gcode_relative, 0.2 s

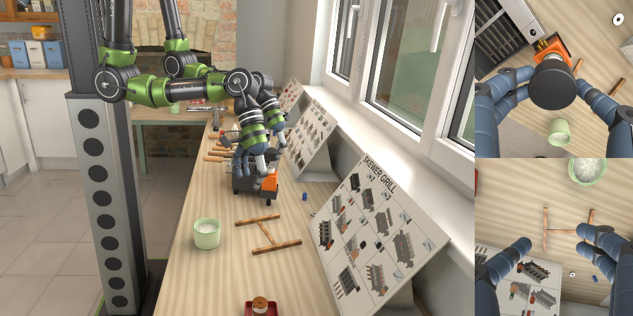R 356 -344 989, -4 9 -100, -43 90 9, 49, tips 0 -34 145, 12 33 146, -12 32 146. L 453 -68 949, 0 0 -100, 59 -81 0, 41, tips 0 30 145, 12 -28 146, -12 -29 146. Base. Camera 286 -1107 1371, 4 92 -39, 100 -4 1

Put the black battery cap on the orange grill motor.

T1 G91 G1 X-1.0 Y-0.1 Z0.8 A0.0 B-0.2 C-0.1 S49.2
T2 G91 G1 X0.0 Y0.0 Z0.0 A0.0 B0.0 C0.0 S26.8
